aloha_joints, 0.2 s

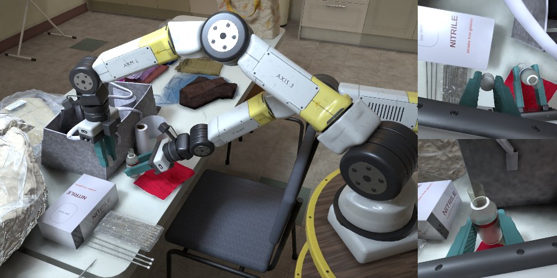R joints -50 91 8 45 142 8 18, 575 622 52, 36 80 -49, 91 -41 0, 36. L joints 31 55 -44 61 33 68 158, 499 684 159, 0 -1 -100, 73 -69 0, 23. Camera -373 639 829, 78 -22 -59, -28 -96 -1
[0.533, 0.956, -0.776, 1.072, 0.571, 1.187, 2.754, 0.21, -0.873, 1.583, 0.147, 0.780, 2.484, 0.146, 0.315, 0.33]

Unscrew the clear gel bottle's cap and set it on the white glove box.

[0.637, 0.999, -0.750, 0.980, 0.577, 1.206, 2.670, 0.00, -0.825, 1.658, 0.309, 0.655, 2.330, 0.066, 0.301, 0.00]
